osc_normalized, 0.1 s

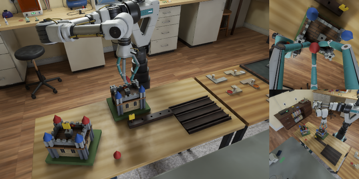R 365 -307 165, 0 0 -100, -19 -98 -1, 27, tips 0 -18 199, 17 10 199, -19 10 199. Base. Camera 1082 -665 720, -69 38 -61, 51 86 -4

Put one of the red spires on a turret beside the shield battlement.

[-0.034, -0.082, 0.001, -0.001, 0.000, 0.009, 0.86, 0.000, 0.000, 0.000, 0.000, 0.000, 0.000, 0.000, 0.000, 0.000, 0.000, 0.000, 0.000]
